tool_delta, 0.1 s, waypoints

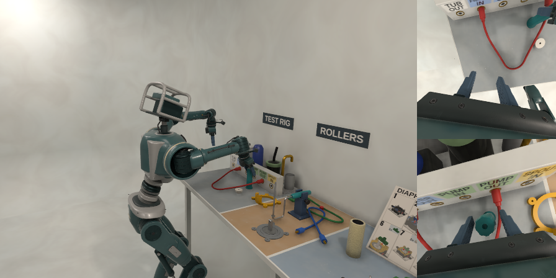R 286 610 1657, 38 91 18, 45 -1 -89, 57. L 38 451 1810, 10 99 5, 7 4 -100, 47. Base. Camera 718, 0 23 97, 100 -1 0

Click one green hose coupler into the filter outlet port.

R500502465501500500500 L500500500500501499500 B500500500
